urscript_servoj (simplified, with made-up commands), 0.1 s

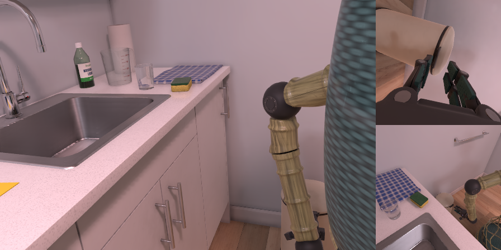R joints 70 -12 -1 91 -125 -89 105, 562 -280 382, 68 -68 -26, 19 -18 97, 37. Torso joints 563. Camera -193 500 1209, 86 -36 -36, -41 -91 -9
servoj([1.2283, -0.2021, -0.0218, 1.5880, -2.1866, -1.5468, 1.8357])
rq_move(170)
set_torso([0.563])

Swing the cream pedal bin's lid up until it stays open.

servoj([1.2256, -0.1933, -0.0309, 1.5696, -2.1947, -1.5287, 1.8283])
